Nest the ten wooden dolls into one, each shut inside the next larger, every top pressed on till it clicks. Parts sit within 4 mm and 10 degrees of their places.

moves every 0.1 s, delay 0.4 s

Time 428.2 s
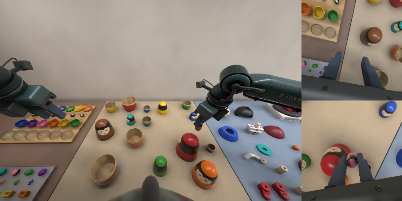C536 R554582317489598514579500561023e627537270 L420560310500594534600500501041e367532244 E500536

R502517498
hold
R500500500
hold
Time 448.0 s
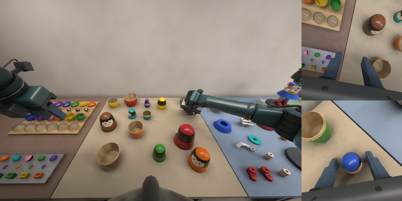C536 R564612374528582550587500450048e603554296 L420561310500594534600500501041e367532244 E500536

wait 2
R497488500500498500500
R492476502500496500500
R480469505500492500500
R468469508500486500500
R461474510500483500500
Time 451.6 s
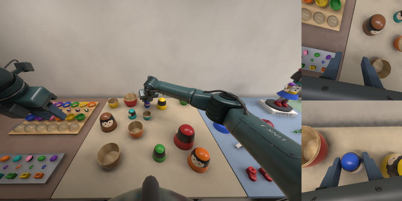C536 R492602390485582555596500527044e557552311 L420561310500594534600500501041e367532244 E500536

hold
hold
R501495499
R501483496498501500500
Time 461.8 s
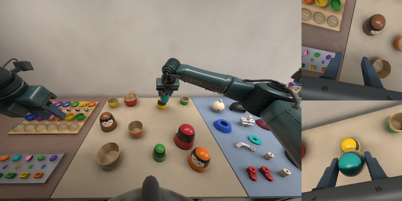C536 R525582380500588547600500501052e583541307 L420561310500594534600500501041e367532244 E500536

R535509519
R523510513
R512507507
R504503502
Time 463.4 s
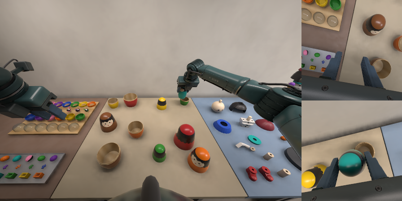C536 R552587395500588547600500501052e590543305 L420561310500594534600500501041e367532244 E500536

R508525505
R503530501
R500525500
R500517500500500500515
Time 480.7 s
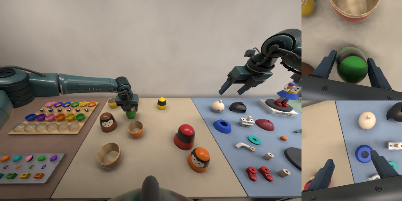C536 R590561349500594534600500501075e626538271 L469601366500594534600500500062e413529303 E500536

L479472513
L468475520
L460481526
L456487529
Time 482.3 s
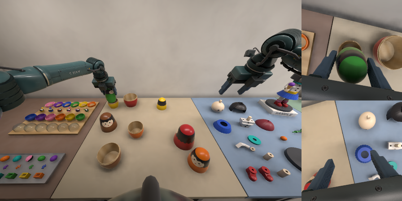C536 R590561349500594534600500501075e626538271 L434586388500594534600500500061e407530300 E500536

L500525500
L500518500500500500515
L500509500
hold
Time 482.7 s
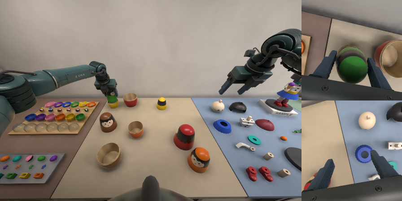C536 R590561349500594534600500501075e626538271 L434593392500594534600500500061e410534302 E500536

hold
hold
hold
L501489500
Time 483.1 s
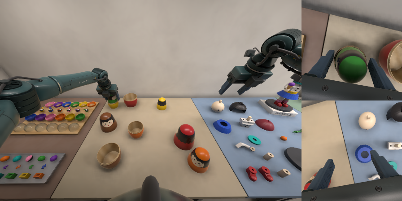C536 R590561349500594534600500501075e626538271 L434600392500594534600500500075e411538303 E500536

L503477500500500500509
L509466500501502500500e502481499
L516463500502504500500
L526466500503506500500
R500500500 L535477499504508500500
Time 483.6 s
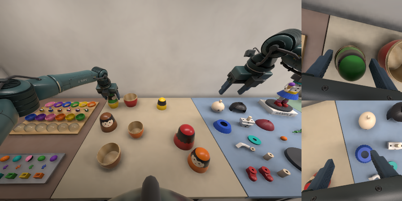C536 R590561349500594534600500501075e626538271 L434597392500594534600500500076e411537303 E500536

L544489499505510499500
L550497499506512499500
L553502499506513499500
L554504499506513498500
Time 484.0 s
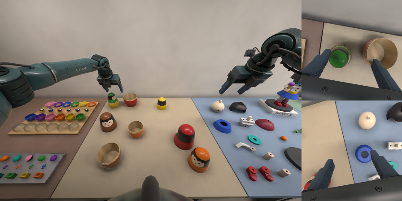C536 R590561349500594534600500501075e626538271 L445581392503592538600500492085e413528303 E500536

L554505498506513498500
L554505498506513498500
L553506498506512497500
L550507498505512497500e521505505
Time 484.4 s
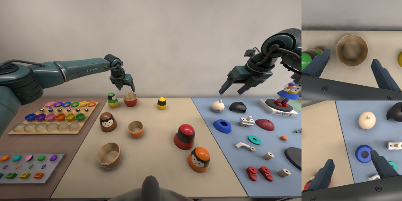C536 R590561349500594534600500501075e626538271 L464581392511589544597500476085e417528304 E500536

L539508498504509498500
L528507499503506498500
L515505500502504498500
hold
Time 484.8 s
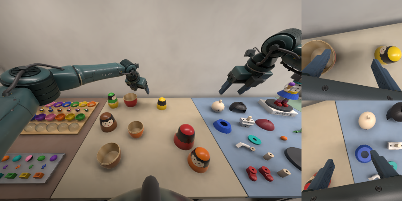C536 R590561349500594534600500501075e626538271 L490584391524584549590500456085e428531308 E500536

hold
hold
L511500499
L523500498
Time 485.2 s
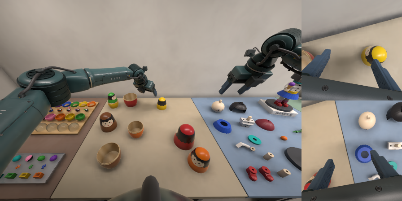C536 R590561349500594534600500501075e626538271 L498586391529582550587500451085e431532309 E500536

L534505498
L537512498
L534522498
L527530498
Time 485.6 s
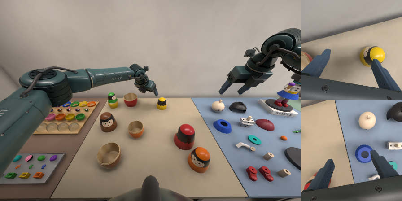C536 R590561349500594534600500501075e626538271 L501586391529582550587499451085e433533309 E500536

L518537499
L511538499
L506534499
L502525500
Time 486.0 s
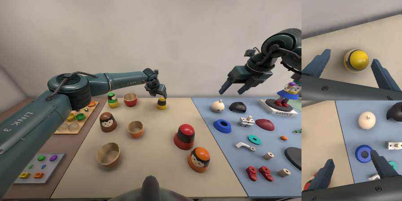C536 R590561349500594534600500501075e626538271 L515593390529582550587499451085e445536310 E500536

L500512500
hold
L500500500
L500500500500500501473
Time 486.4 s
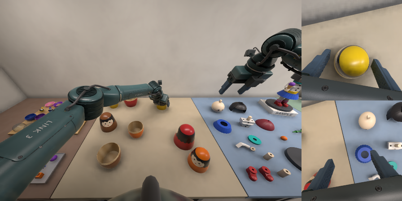C536 R590561349500594534600500501075e626538271 L520608390529582550587499451085e453546310 E500536

hold
hold
hold
hold
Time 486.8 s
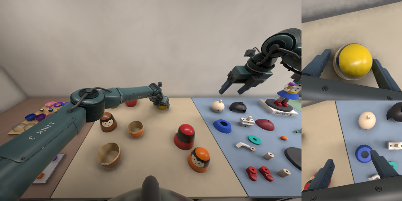C536 R590561349500594534600500501075e626538271 L520609390529582550587500451085e453547310 E500536

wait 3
L495489501500498500500
L489477501500496500500
L477468502500491500500
L466466502500486500500
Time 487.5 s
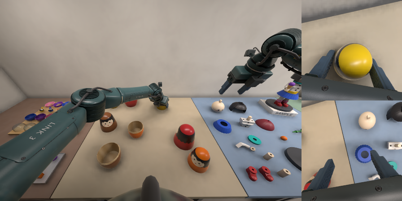C536 R590561349500594534600500501075e626538271 L520610390528582550587500451069e454547310 E500536

L459468502500483500500
L456472502500482500500
L455476502500481500500e477475496
L454478502500481500500
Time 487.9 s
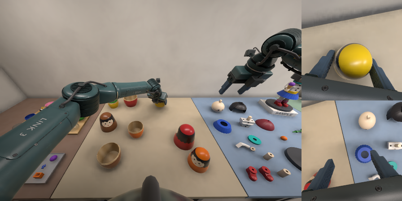C536 R590561349500594534600500501075e626538271 L515601390524582552590500457069e449541310 E500536

L454479502499481500500
L454481502499481501500
L456483501500481501500
L458484501500482500500
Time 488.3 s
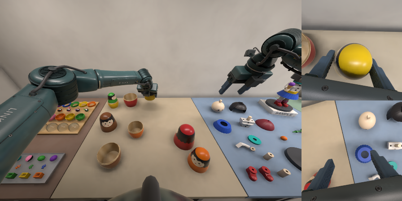C536 R590561349500594534600500501075e626538271 L496589391510582557598500482069e437530309 E500536

L464487501500485500500
L474490500500490500500
L486495500500495501500
hold
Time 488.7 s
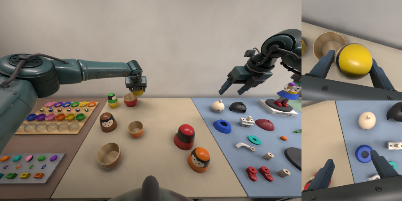C536 R590561349500594534600500501075e626538271 L474580391492582557599500514069e427522306 E500536

hold
L500500500500500500500
L498500500
L488499501
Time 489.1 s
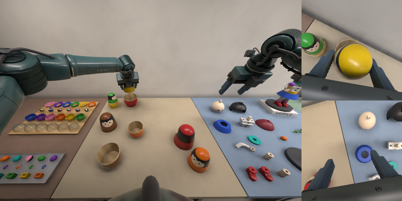C536 R590561349500594534600500501075e626538271 L465576391485582555596500526069e424521305 E500536

L477499501
L466500501
L459501501
L456503501e473500489
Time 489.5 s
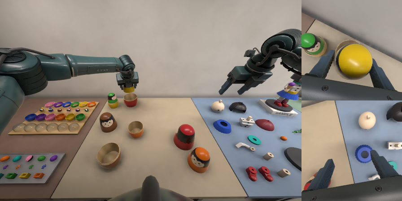C536 R590561349500594534600500501075e626538271 L464576391485582555596500527069e423521305 E500536

L457506501
L464511501
L471518500
L484527500
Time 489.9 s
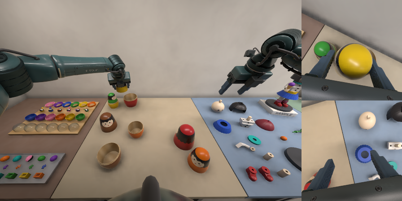C536 R590561349500594534600500501075e626538271 L449576392485582555596500526069e412521301 E500536

L494533500
L499534500
L501531500
L501523500
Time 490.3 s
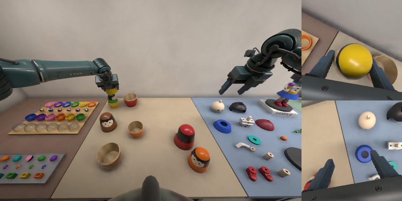C536 R590561349500594534600500501075e626538271 L435581392485582555596500526069e406523298 E500536

L500515499
L500510499
L500512499
hold
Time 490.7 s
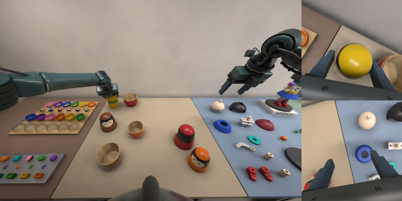C536 R590561349500594534600500501075e626538271 L434595392485582555596500527069e406530299 E500536

hold
hold
hold
L500496499e501493499
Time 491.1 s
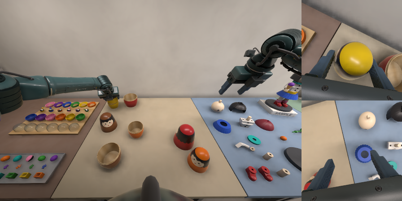C536 R590561349500594534600500501075e626538271 L434599392484581556596500527069e406532300 E500536

L501484497
L503468492
L505459484500502500500
L509460474500503500500
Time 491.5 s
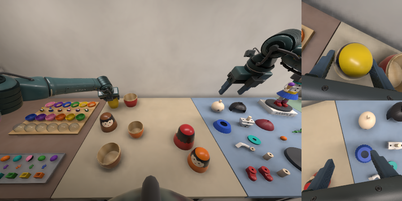C536 R590561349500594534600500501075e626538271 L434599392485581556596500527069e406532300 E500536

L511466465500504500500
L514473459500505500500
L515480456499505500500e482484479
L516486453499505500500e484487480
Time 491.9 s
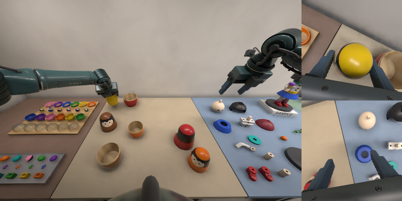C536 R590561349500594534600500501075e626538271 L435588388485582556597500525069e403525297 E500536

L516490451499505500500e484490480
L516493451500506500500e486493482
L516495451500506500500
L516498451499505500500
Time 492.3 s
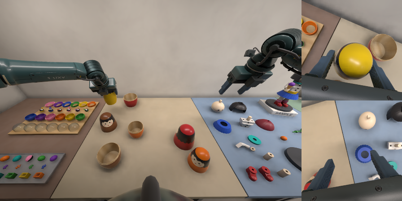C536 R590561349500594534600500501075e626538271 L442575369490582557598500518069e393516286 E500536

L517501451499505500500
L516505454499505500500e495497492
L514510459499505500500e497499496
L510515471e499502501
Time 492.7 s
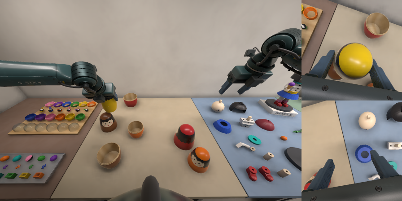C536 R590561349500594534600500501075e626538271 L448572350494581558599500510069e389514280 E500536

L506517484500502499500e500504503
L503512493
hold
hold
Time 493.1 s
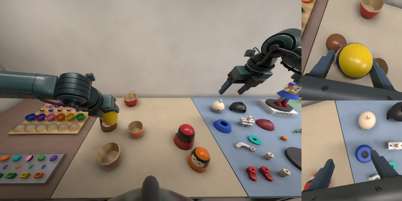C536 R590561349500594534600500501075e626538271 L455574331498582557600501503069e386513277 E500536

L500500500
L502500501
L510500504
L521499507
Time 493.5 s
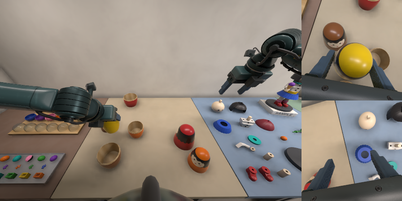C536 R590561349500594534600500501075e626538271 L456579326500582557600500501069e386515278 E500536

L532500511
L539501513e539491530
L540505513e542495529
L537510511e539499525
